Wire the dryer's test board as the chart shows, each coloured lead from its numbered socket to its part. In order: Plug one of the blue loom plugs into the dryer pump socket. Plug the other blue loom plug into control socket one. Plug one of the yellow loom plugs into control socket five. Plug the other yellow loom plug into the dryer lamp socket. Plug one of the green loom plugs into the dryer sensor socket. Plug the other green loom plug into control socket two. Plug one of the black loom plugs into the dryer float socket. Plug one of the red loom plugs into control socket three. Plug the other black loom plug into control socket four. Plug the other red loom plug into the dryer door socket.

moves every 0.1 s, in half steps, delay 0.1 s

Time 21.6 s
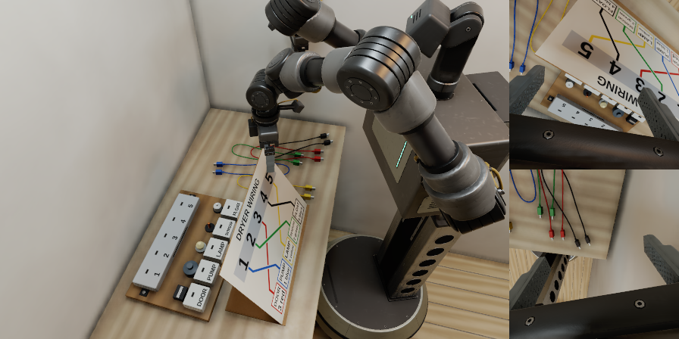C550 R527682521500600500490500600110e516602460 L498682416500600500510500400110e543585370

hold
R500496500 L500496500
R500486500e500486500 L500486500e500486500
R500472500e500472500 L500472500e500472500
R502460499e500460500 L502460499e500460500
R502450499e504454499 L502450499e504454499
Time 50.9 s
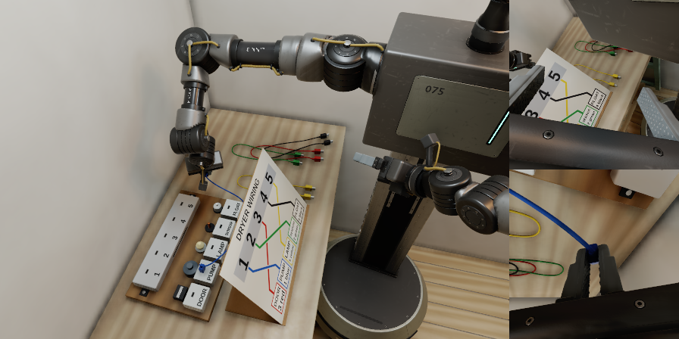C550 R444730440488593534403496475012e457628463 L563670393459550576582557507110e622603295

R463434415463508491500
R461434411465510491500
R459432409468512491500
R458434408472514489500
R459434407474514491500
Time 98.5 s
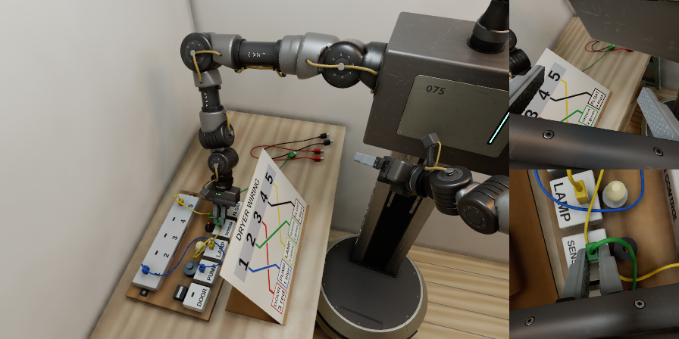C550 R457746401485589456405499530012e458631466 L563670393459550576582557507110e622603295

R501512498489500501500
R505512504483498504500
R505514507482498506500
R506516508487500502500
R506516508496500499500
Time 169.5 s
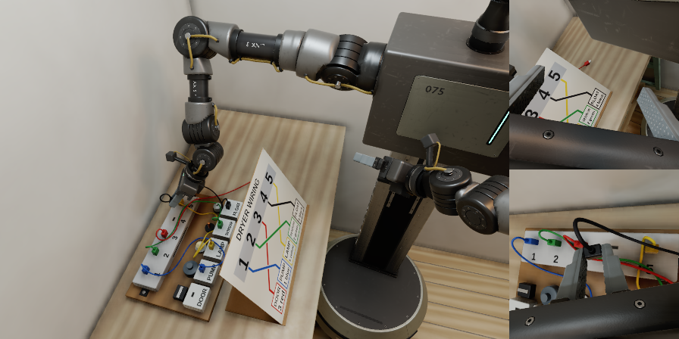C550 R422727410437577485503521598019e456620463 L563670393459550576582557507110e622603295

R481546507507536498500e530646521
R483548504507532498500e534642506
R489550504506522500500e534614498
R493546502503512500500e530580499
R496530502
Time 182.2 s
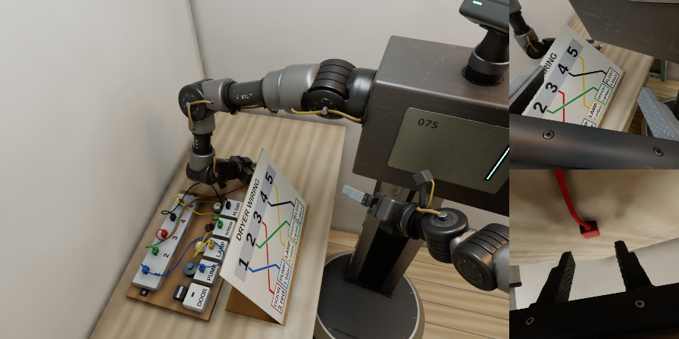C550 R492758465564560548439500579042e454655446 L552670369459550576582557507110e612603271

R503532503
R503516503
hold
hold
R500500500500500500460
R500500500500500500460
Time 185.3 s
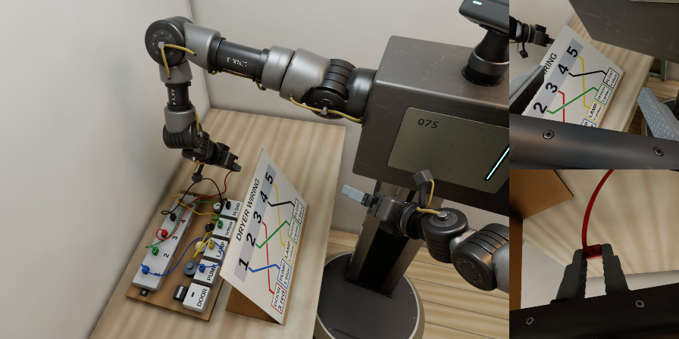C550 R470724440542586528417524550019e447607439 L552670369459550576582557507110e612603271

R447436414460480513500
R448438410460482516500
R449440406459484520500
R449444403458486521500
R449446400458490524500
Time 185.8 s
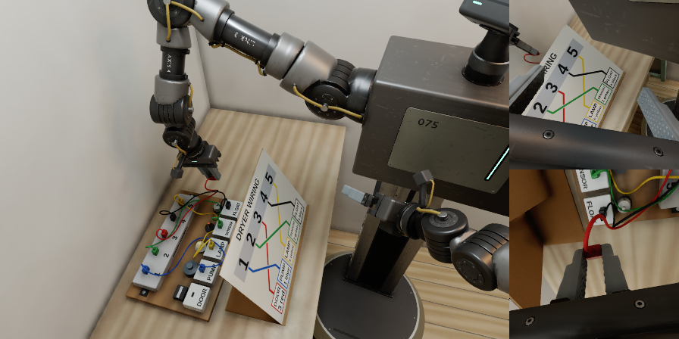C550 R456707416525597501407524526019e454585439 L552670369459550576582557507110e612603271

R450448399458494527500
R449450395458498530500
R447452393457498529500e515498529
R447460390457498529500
R445468389457496529500
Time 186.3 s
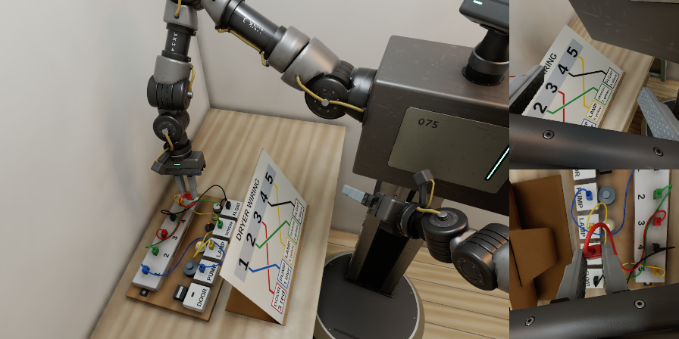C550 R444695392504595469402509516019e461578446 L552670369459550576582557507110e612603271

R444484388458492527500
R443504392461486524500
R448534402466478518500
R454560415473470516500
R467580431480460511500
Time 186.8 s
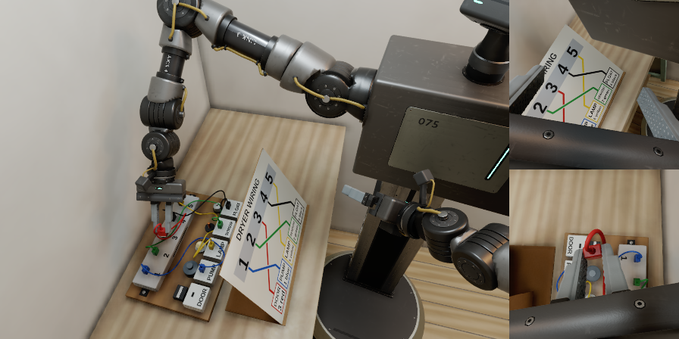C550 R428695362492576436400491502019e454595449 L552670369459550576582557507110e611603271

R481590446486452509500
R496592465493444505500
R507586482499442504500
R517578493503442505500
R522572496506442505500
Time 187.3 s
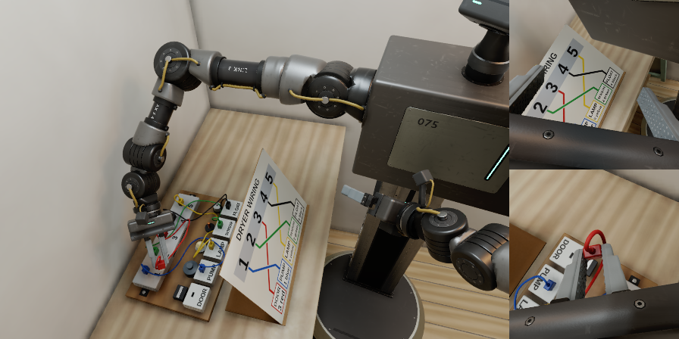C550 R426717352519571432411483457019e446626441 L552670369459550576582557507110e611603271

R526562494507442504500
R530554489507444504500
R534544485506444505500
R537536485508446507500
R537532485506450508500
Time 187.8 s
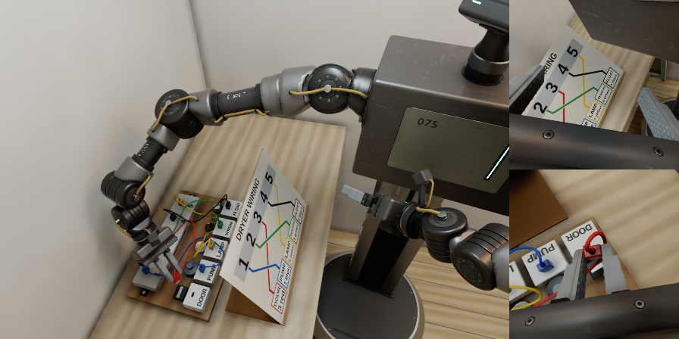C550 R433732350546574452443483419019e445648422 L552670369459550576582557507110e611603271

R533534486506454508500
R526540488505466507500
R518542492505480504500
R510530498
hold
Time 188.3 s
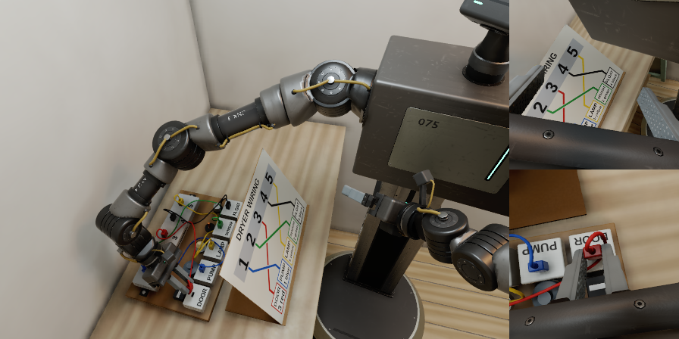C550 R440741346555578470471485406019e445653399 L552670369459550576582557507110e611603271

hold
hold
hold
R501500498
R503508497
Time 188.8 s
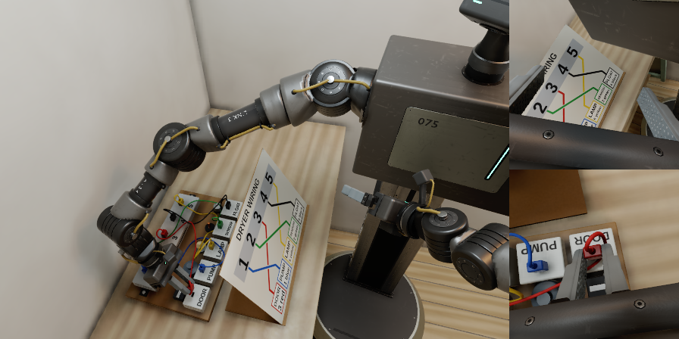C550 R440742347554579470471485406019e446654398 L552670369459550576582557507110e611603271

R504520498498500499500
R504524498497498497500
R503520500
R500514500500500500500
R496510502
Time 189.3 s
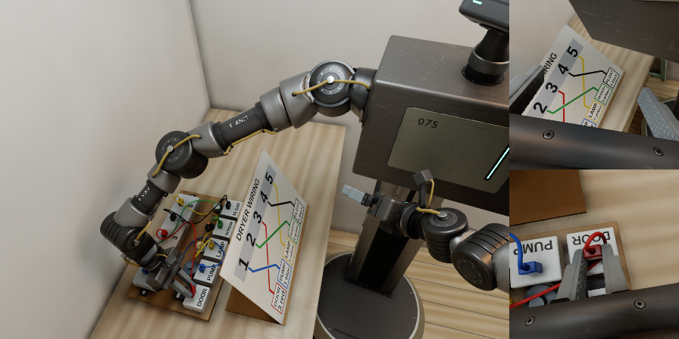C550 R441746346556577470471484406019e447656395 L552670369459550576582557507110e612603271

R496510505
R498510506
R499512507506500500500
R501512508511500499500
R502514507518500497500e509500453
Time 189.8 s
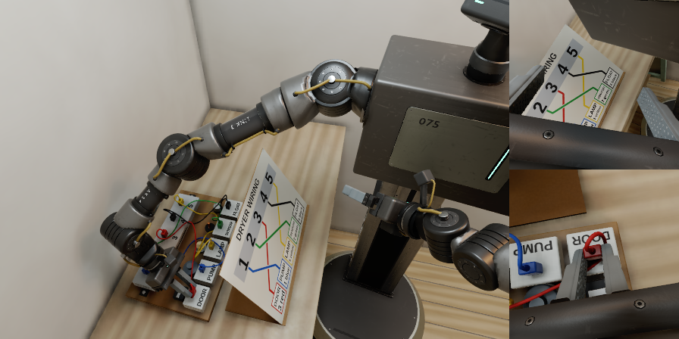C550 R441746346556577469471484406019e448657393 L552670369459550576582557507110e612603271

R502516504524500497500e519504426
R500518503524498497500e524506423
R500520500517498499500
hold
hold
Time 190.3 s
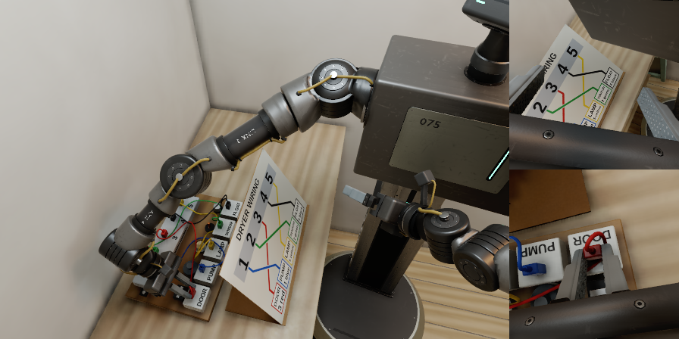C550 R440746345559578480470498405019e451656379 L553670369459550576582557507110e611603271

hold
R499520504504498501500
hold
hold
hold
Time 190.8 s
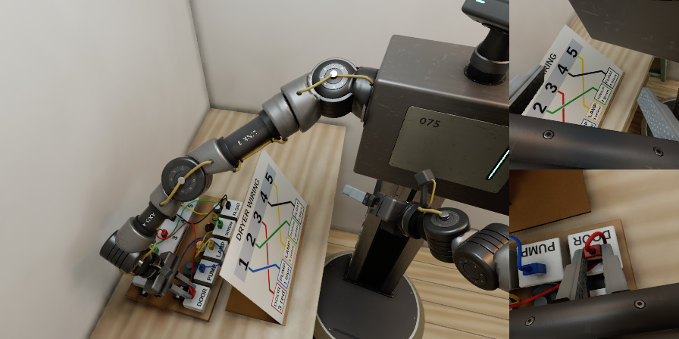C550 R440746345560578481470499404019e452656377 L553670369459550576582557507110e611603271

R500510503
R502500501502500501500
R502498501495500503500e482490542
R502494504485500505500e473488574
R500494506479500506500
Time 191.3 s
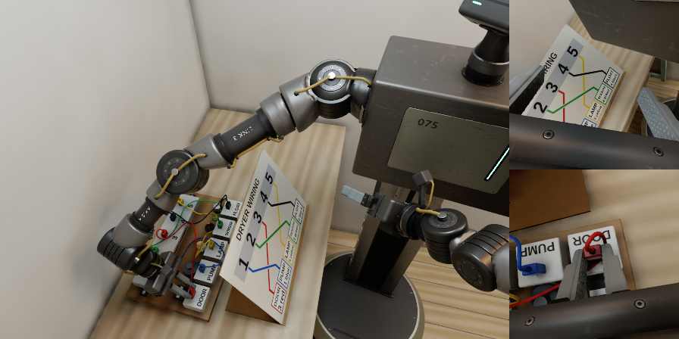C550 R440746345558578479471496404019e450655381 L552670369459550576582557507110e611603271

R498496506479500506500
R497502503486500504500
R497508500
R498508499
R497506500
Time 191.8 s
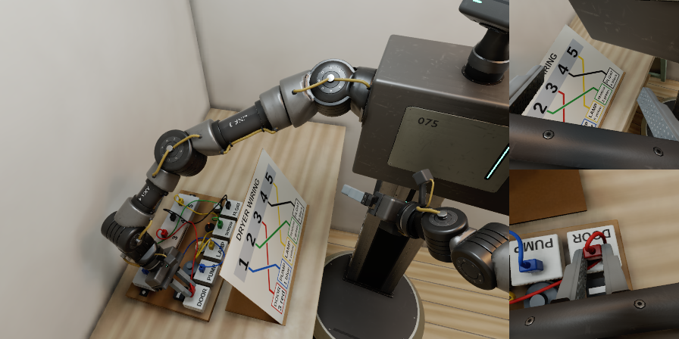C550 R440746346556577470471484406019e447655394 L552670369459550576582557507110e611603271

R500506503
R503506505
R505506507507500498500
R506508505514500496500
R506508500519500493500
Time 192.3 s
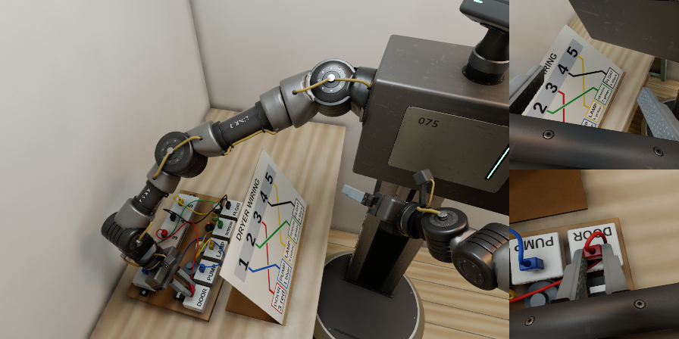C550 R440747347556578471471486405019e447655393 L552670369459550576582557507110e611603271

R504508498522500493500
R503508497520500496500
R503506497
R504506498
hold
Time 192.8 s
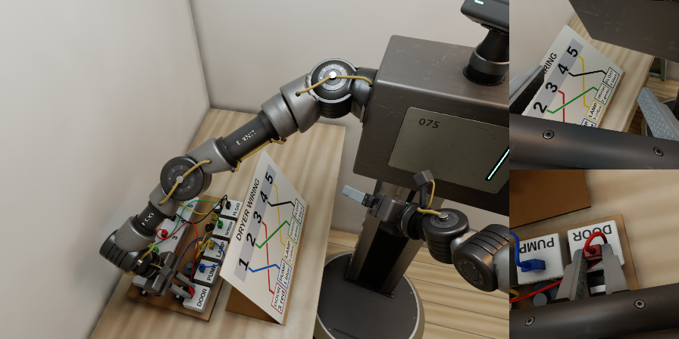C550 R439748346559579481470499405019e451657378 L552670369459550576582557507110e611603271

R503506500501498498500
hold
hold
R504500498
R504494498
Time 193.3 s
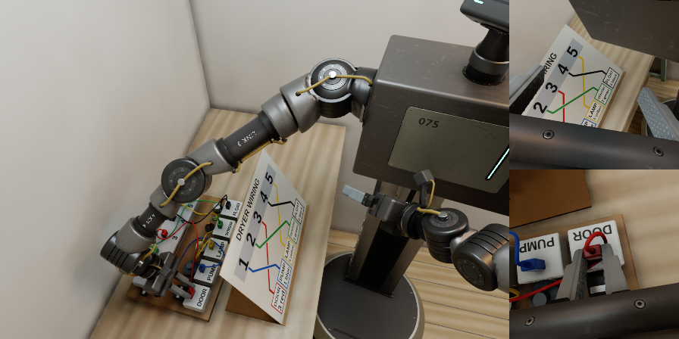C550 R439748346559578482471500404019e452657377 L552670369459550576582557507110e611603271

R504488498
R504480498501500498500
R501468498507500498500
R500460497514500496500
R497458497518500494500
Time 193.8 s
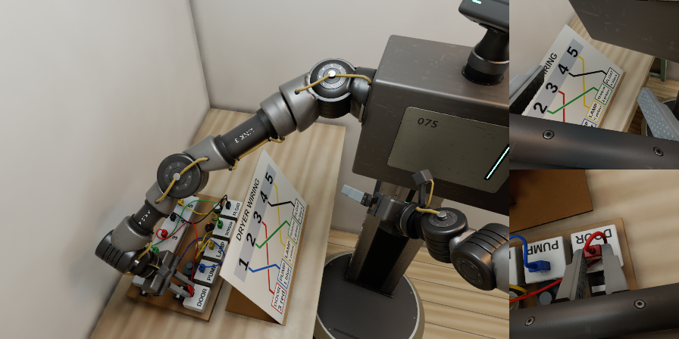C550 R439743346560579484471503404019e451654377 L552670369459550576582557507110e611603271

R495462496521500494500
R494466498519500493500
R497470497517500493500
R500480500511500496500
hold
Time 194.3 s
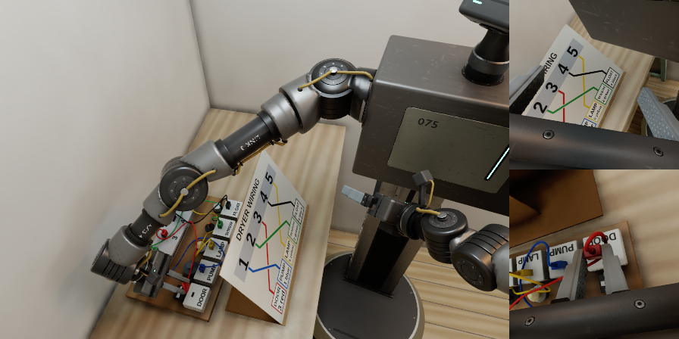C550 R438734345564577497471520406019e453649368 L552670369459550576582557507110e611603271

hold
hold
hold
hold
R499490510507500504500
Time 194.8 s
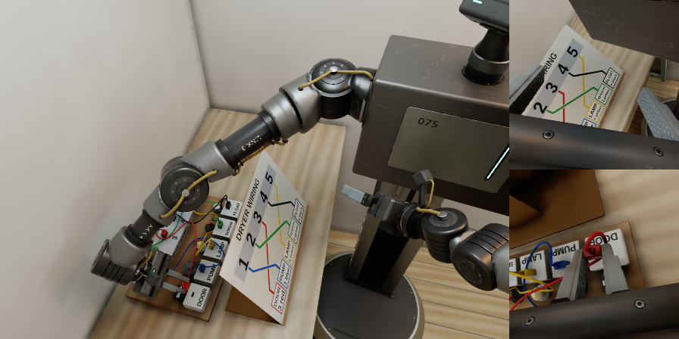C550 R438734345564577498471521406019e453648367 L552670369459550576582557507110e611603271

R499480520516502506500
R499474528525502508500e489460501
R500474537529502509500e486456504
R500478543532502509500e490460502
R500486545530502508500e495476496
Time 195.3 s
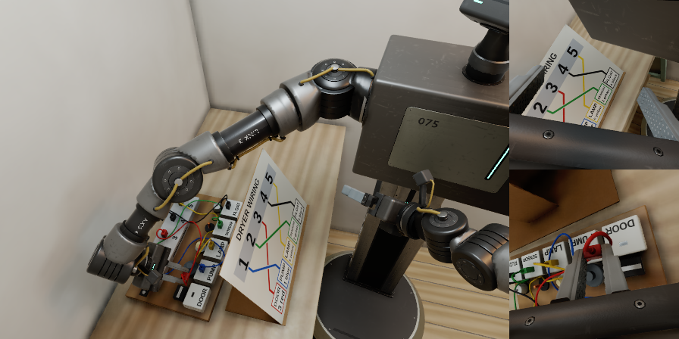C550 R438729352559580511468535412019e451641368 L552670369459550576582557507110e611603271

R504492538526502507500e502494491
R503494527520502504500e506500490
R503496515e505504491
Re503502497
hold
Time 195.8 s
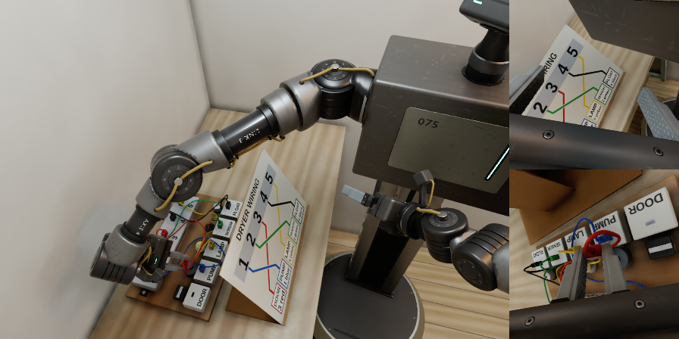C550 R438727359556579523465549420019e451638366 L552670369459550576582557507110e611603271

hold
hold
R496500505498496506500e486482522
R493500508494490513500
R488498508489484519500
R485496508484478521500
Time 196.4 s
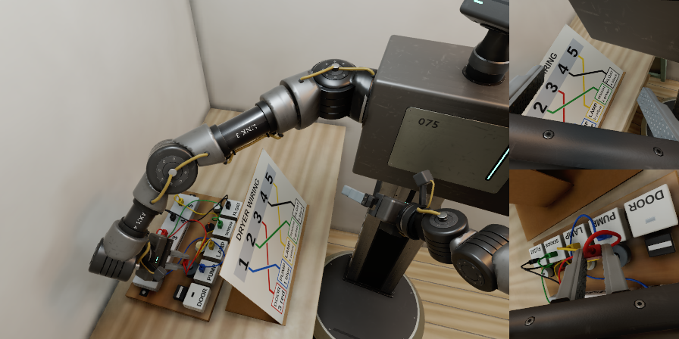C550 R438727360552582524466546418019e448635371 L552670369459550576582557507110e611603271

R483494507482476521500
R485494505480476523500
R485496505479476521500
R486498501477476520500
R485500493474476515500
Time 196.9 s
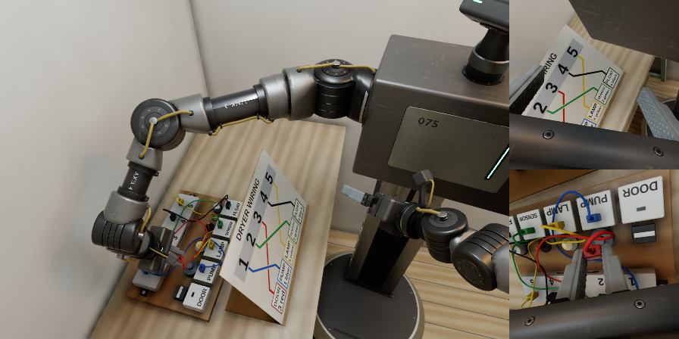C550 R434726362530593519477526406019e442626391 L552670369459550576582557507110e611603271

R486502483474476509500
R487506470473474503500
R487510463473474501500
R489510458472476499500
R489508461473478498500
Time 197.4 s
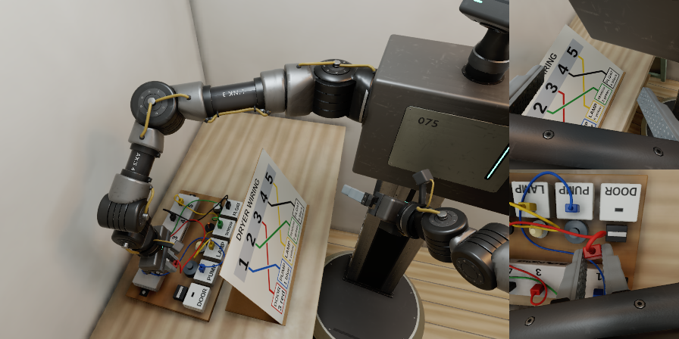C550 R430728356521598502498502400019e440625400 L552670369459550576582557507110e611603271

R492506469479482497500
R494506479484486497500
R498502487491494498500
hold
R500500500
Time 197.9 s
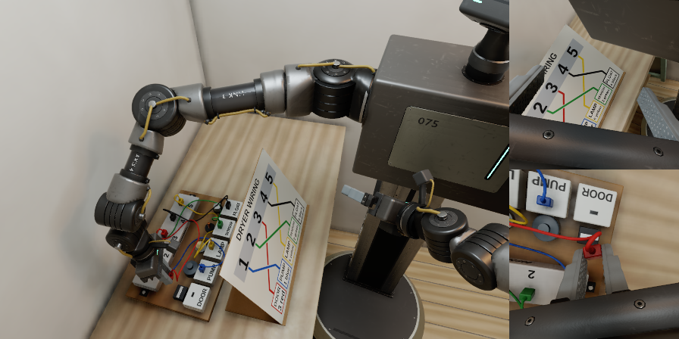C550 R428729349524596488512485402019e440627401 L552670369459550576582557507110e611603271

hold
R502500501500500497500
R507506498499506492500
R514512496502512486500
R519518493501518480500
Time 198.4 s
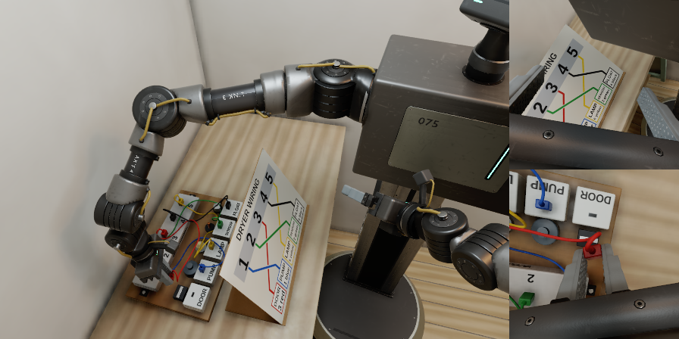C550 R429730349527595487509485402019e440627401 L552670369459550576582557507110e611603271

R523522491499522473500
R526526491499524470500
R526526494498524469500
R530530496496524470500
R528532498494522474500
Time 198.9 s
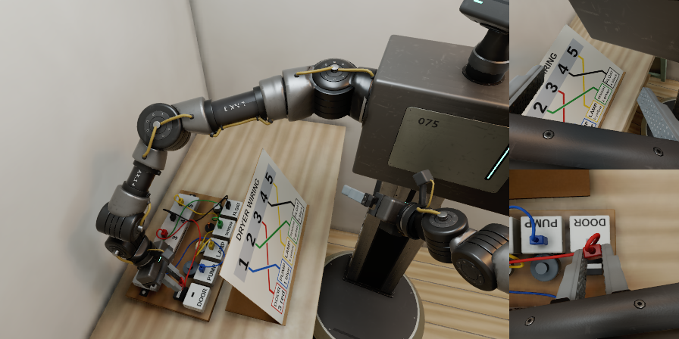C550 R435737347547586480485485402019e442635397 L552670369459550576582557507110e611603271

R524528500493518478500
R520522501493514483500
R511512502497508492500
hold
hold
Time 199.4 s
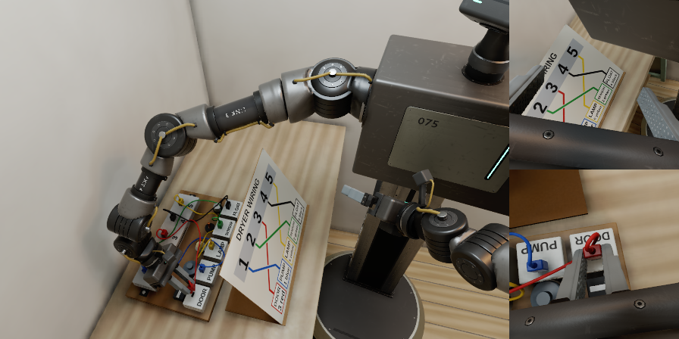C550 R440742347556577470471484406019e443644399 L552670369459550576582557507110e611603271

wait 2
R501510498
R501522496
R501524496
R501518498
R499510502
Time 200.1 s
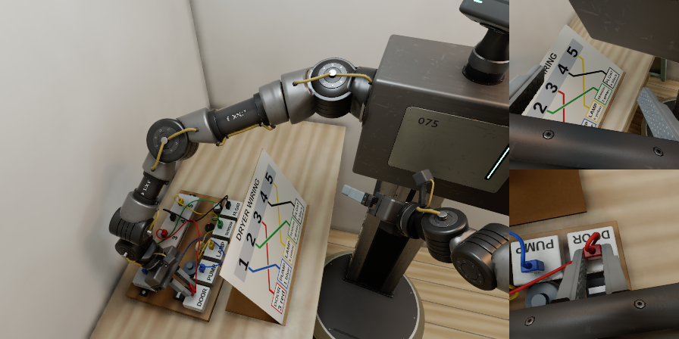C550 R440746346556577470471484406019e444647397 L552670369459550576582557507110e611603271

R497508503
R498508506
R499508507503500500500
R501510508508500499500
R502510507515500497500
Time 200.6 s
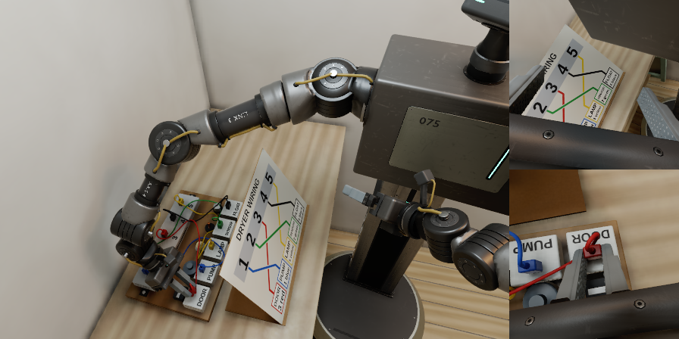C550 R440746346556577469471483406019e444648397 L552670369459550576582557507110e611603271

R500512506521500497500
R500514503522500496500
R500514500520500496500
R498516499
R501510498506500500500
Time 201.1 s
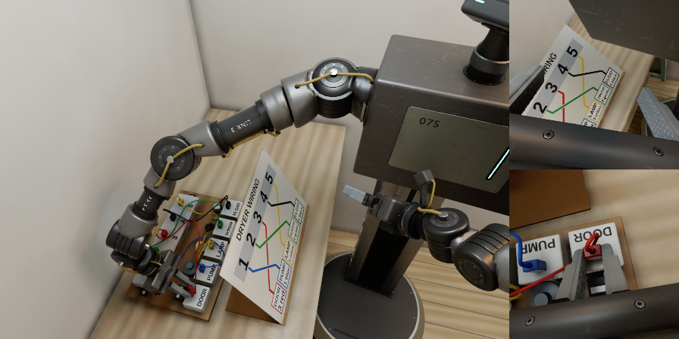C550 R440747346559578480470498405019e447649386 L552670369459550576582557507110e611603271

hold
hold
hold
R502510501
R500518500
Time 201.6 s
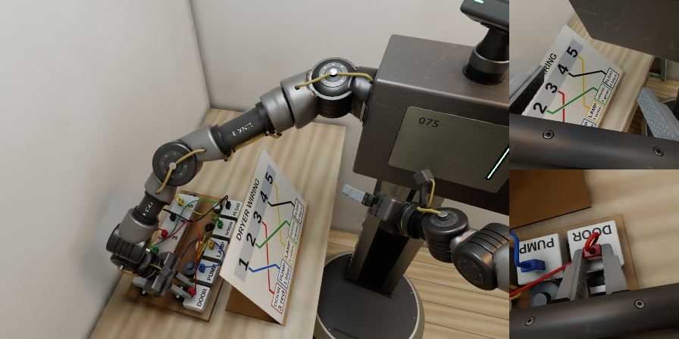C550 R439748346559578481470500405019e447650384 L552670369459550576582557507110e611603271

R500522500
R500524500
R501522498
hold
R501512498
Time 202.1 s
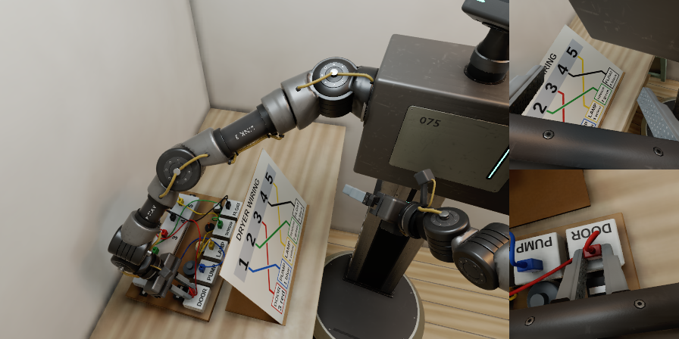C550 R439749346560578481470500405019e449653382 L553670369459550576582557507110e611603271

R500504500
R500500500
R500496500
R501494498
hold
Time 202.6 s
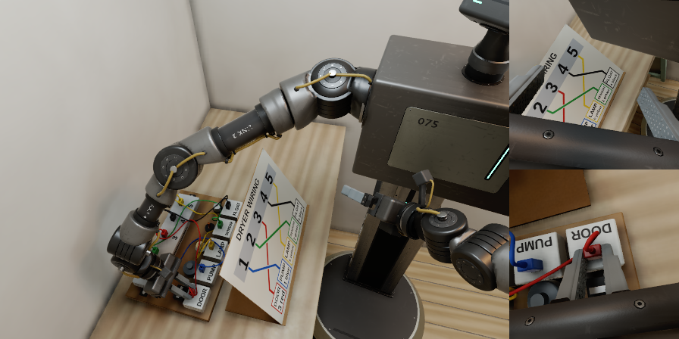C550 R439749346560578482470500405019e448651383 L552670369459550576582557507110e611603271

hold
R500494500498500499510
R500494500498500499509
hold
R502498501
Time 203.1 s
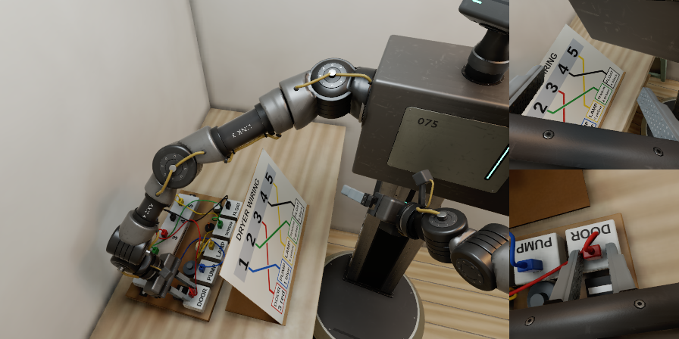C550 R439749346560578481470500405029e448651383 L552670369459550576582557507110e611603271

R499498502502500501509
R488480505502500504500
R475456507502500507500
R468430509504500511500
R464412514505498515505
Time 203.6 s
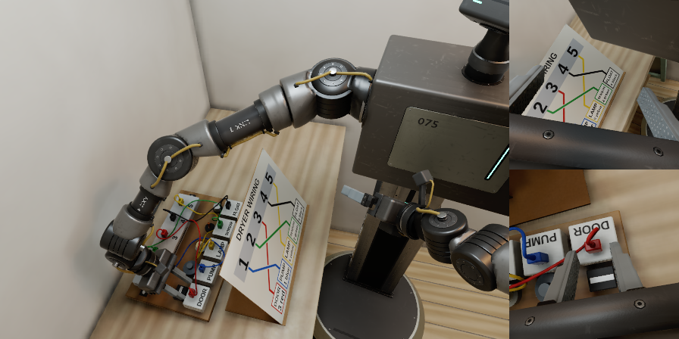C550 R436743347556581482470500405037e446646385 L552670369459550576582557507110e611603271

R465408525506496521500
R467416535507494525500
R469436548509492529500
R471456557509488532500
R472468563508488533500
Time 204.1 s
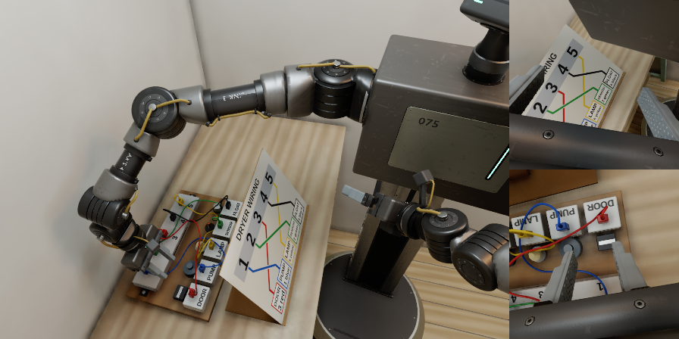C550 R427722356538592490474500403042e441627399 L552670369459550576582557507110e611603271

R473472561507488535540
R473474561507488535540
R473474561507486535540
R475474560507488535540
R473472559505488534540
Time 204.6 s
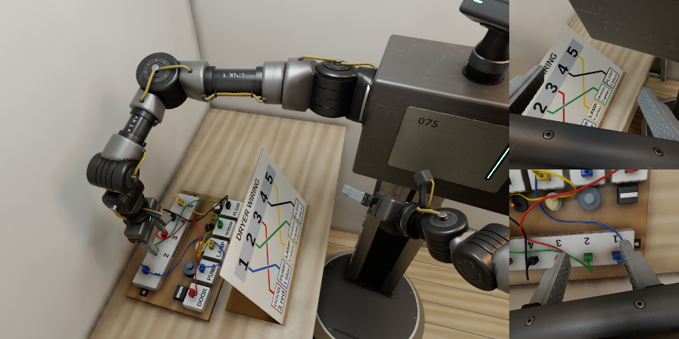C550 R421716370511599498485500401058e441621419 L552670369459550576582557507110e611603271

R474472557505488534537
R475474553504488532500
R480480544502492525500
R485484532501494520500
R493492518501496511500
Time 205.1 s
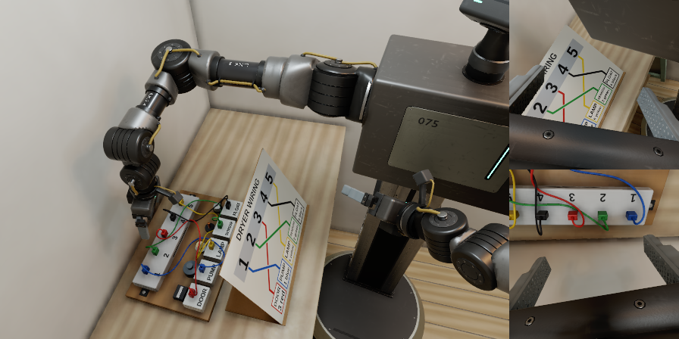C550 R414709385481598501495500400110e445623438 L552670369459550576582557507110e611603271

hold
R500500500
hold
hold
hold
hold
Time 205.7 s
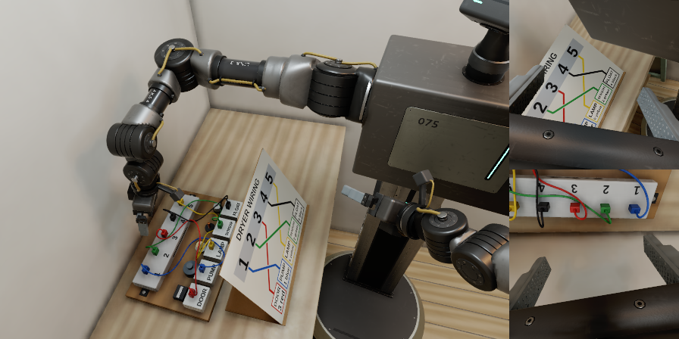C550 R413708387478598501497500400110e446625441 L552670369459550576582557507110e611603271

hold
hold
hold
hold
hold
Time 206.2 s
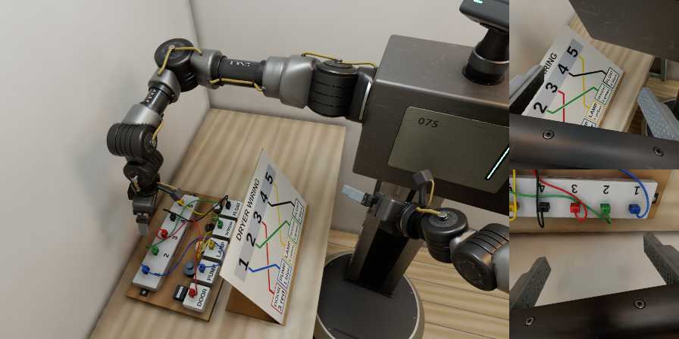C550 R413708387478598501496500400110e446625441 L552670369459550576582557507110e611603271

hold
hold
hold
